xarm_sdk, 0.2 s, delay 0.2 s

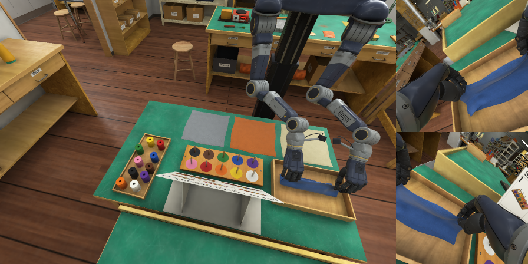R 636 27 80, 14 12 -98, 99 -1 14, 0, tips 16 46 121, 21 58 125, 4 56 125, -12 52 121, -27 54 109. L 641 211 81, 14 -12 -98, -99 1 -14, 0, tips 15 -48 121, 21 -58 125, 3 -55 124, -12 -52 121, -28 -54 109. Base. Camera 1085 -312 836, -62 -13 -77, -21 98 0
right.set_servo_cartesian([635.6, 27.4, 79.8, 172.1, -6.6, 90.6])
right.set_gripper_position(0)
right.move_thumb(15.5, 46.1, 121.1)
right.move_index(21.0, 58.0, 125.1)
right.move_middle(4.0, 55.8, 124.7)
right.move_ring(-12.4, 51.5, 121.2)
right.move_little(-27.2, 54.3, 109.5)
left.set_servo_cartesian([641.3, 211.1, 81.1, -171.8, -6.7, -91.4])
left.set_gripper_position(0)
left.move_thumb(15.4, -47.9, 120.6)
left.move_index(21.3, -58.2, 125.4)
left.move_middle(3.5, -55.4, 124.3)
left.move_ring(-12.4, -51.8, 121.1)
left.move_little(-27.9, -54.0, 109.1)
base.move(0.0, 0.0, 0.0)

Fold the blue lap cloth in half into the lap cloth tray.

right.set_servo_cartesian([653.8, 28.3, 62.9, 172.0, -6.7, 90.6])
right.move_thumb(19.2, 69.5, 108.0)
right.move_index(19.8, 40.2, 117.6)
right.move_middle(4.6, 46.9, 120.5)
right.move_ring(-12.4, 51.4, 121.3)
right.move_little(-27.0, 54.3, 109.5)
left.set_servo_cartesian([659.1, 210.5, 65.1, -171.8, -6.7, -91.3])
left.move_thumb(19.3, -70.1, 108.0)
left.move_index(19.8, -39.3, 117.2)
left.move_middle(4.2, -48.1, 120.9)
left.move_ring(-12.4, -52.7, 121.1)
left.move_little(-27.8, -54.0, 109.1)
base.move(-0.1, 0.1, 0.0)
